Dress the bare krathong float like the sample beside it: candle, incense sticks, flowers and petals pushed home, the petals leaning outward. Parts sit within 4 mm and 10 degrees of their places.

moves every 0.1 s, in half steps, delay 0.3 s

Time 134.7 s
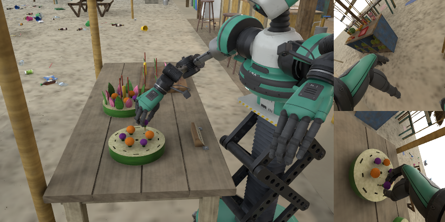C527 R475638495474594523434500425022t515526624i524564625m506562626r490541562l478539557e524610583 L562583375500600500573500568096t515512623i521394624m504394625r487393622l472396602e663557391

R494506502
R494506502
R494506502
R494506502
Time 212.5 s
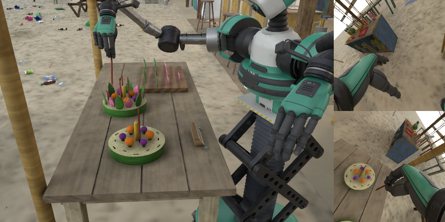C527 R445574509500600500495500400000t515541624i524553625m506548625r490541564l479540557e501573569 L562583377500600500573500569096t515512623i521394624m504394625r487393622l472396602e663557393

R542510439500474500500
R549524432500470500500
R549544430500470500500
R544560438500472500500
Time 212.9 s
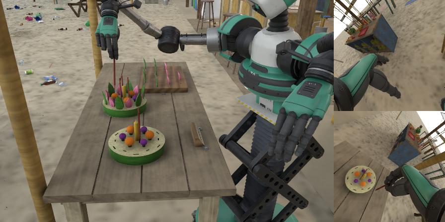C527 R450574502500600500504500400000t515541624i524553625m506548625r490541564l479540557e500573566 L562583377500600500573500569096t515512623i521394624m504394625r487393622l472396602e663557393

R534578451500478500500
R525588463500484500500
R517592475500490500500
R511590484498492500500
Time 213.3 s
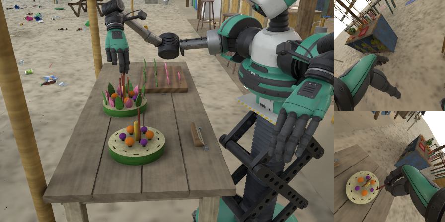C527 R459584488499600500525500403000t515541624i524553625m506548625r490541564l479540557e500579560 L563584377500600500573500569096t515512623i521394624m504394625r487393622l472396602e663557393

R504580492e511532514
R502566496
R502552500
R500538500
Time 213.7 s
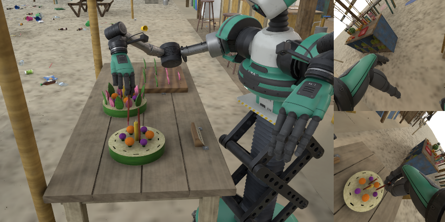C527 R463604483499600500532500405000t515541624i524553625m506548625r490541564l479540557e502589560 L562584377500600500573500569096t515512623i521394624m504394625r487393622l472396602e663557393

R500520500500500500500
hold
hold
hold
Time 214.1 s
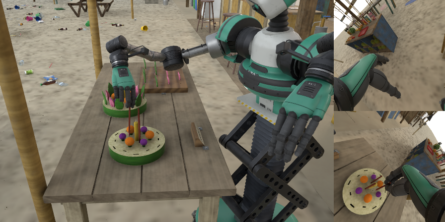C527 R463614483499600500532500405000t515541624i524553625m506548625r490541564l479540557e504593562 L562583377500600500573500569096t515512623i521394624m504394625r487393622l472396602e663557393

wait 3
R496508504500500492500
R494514508501498486500
R496512506
hold
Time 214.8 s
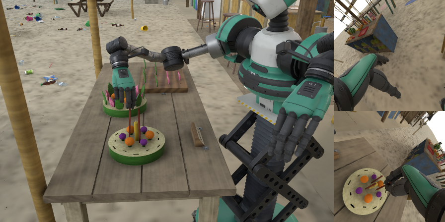C527 R463614483500600500532500405000t515541624i524553625m506548625r490541564l479540557e504594562 L562583377500600500573500569096t515512623i521394624m504394625r487393622l472396602e663557393

hold
hold
hold
hold
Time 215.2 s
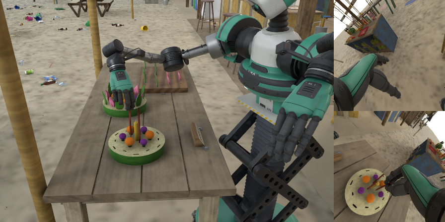C527 R462617484506600500533498405000t515541624i524553625m506548625r490541564l479540557e504594561 L562584377500600500573500569096t515512623i521394624m504394625r487393622l472396602e663557393

hold
hold
R500500502
hold
R500502502
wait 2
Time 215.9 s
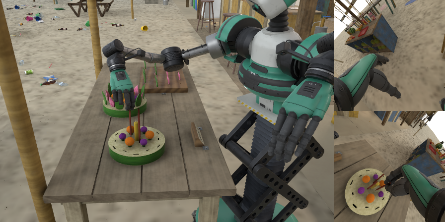C527 R462617484505600500533498405000t515541624i524553625m506548625r490541564l479540557e504594561 L562583377500600500573500569096t515512623i521394624m504394625r487393622l472396602e663557393

R500498500
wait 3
R500500500
R500502498
R500504498
R500506498
R500506498
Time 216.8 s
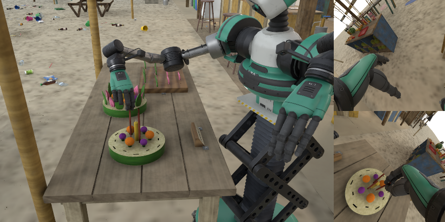C527 R462617484505600500533498405000t515541624i524553625m506548625r490541564l479540557e504594561 L562583377500600500573500569096t515512623i521394624m504394625r487393622l472396602e663557393

R500506498
R500506498
R500506500
hold
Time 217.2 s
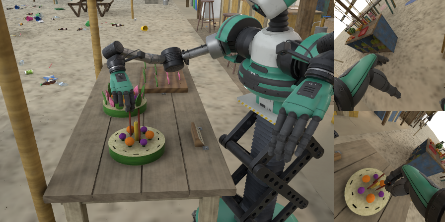C527 R462618483505600500533498405000t515541624i524553625m506548625r490541564l479540557e504594561 L562583377500600500573500569096t515512623i521394624m504394625r487393622l472396602e663557393

hold
hold
hold
hold
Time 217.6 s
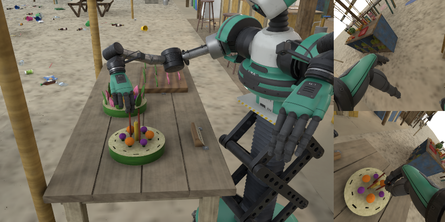C527 R462619483505600500533498405000t515541624i524553625m506548625r490541564l479540557e504595561 L562583377500600500573500569096t515512623i521394624m504394625r487393622l472396602e663557393

hold
hold
hold
R500504500
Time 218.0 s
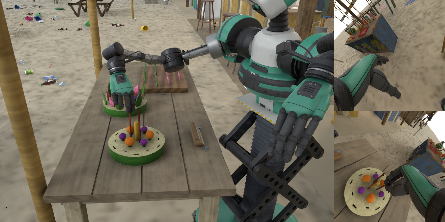C527 R462619483505600500533498405000t515541624i524553625m506548625r490541564l479540557e504595561 L562583377500600500573500569096t515512623i521394624m504394625r487393622l472396602e663557393

R500508502
R502512502
R500514502
R500514500
R500510500
hold
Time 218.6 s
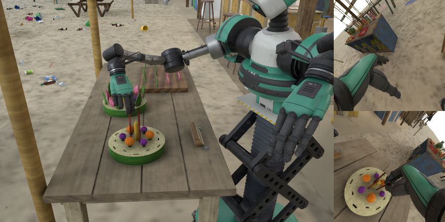C527 R462621484505600500533498405000t515541624i524553625m506548625r490541564l479540557e505595561 L562583377500600500573500569096t515512623i521394624m504394625r487393622l472396602e663557393

R500502500
hold
hold
hold
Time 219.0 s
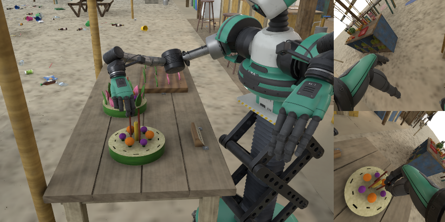C527 R462623484505600500533498405000t515541624i524553625m506548625r490541564l479540557e505596561 L562583377500600500573500569096t515512623i521394624m504394625r487393622l472396602e663557393

Rt501500500i499500500m500501500
Rt500495500i500505500m500508501r500500501l500499501
Rt500489501i500510501m501515502r500500502
Rt500488500i500511500m500516501l500500502
Ri500509500m500513500
Rt500496500i499505499m499509499l500500501
Ri500501500m500502500
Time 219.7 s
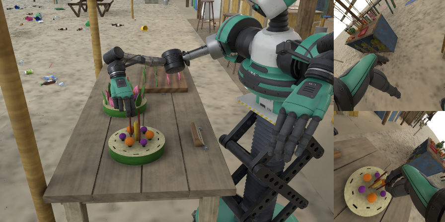C527 R462623484505600500533498405005t515537624i524558625m506555625r490541565l479539558e505596561 L562583377500600500573500569096t515512623i521394624m504394625r487393622l472396602e663557393

Rm500499500
Rm500497500
Ri500499500
hold
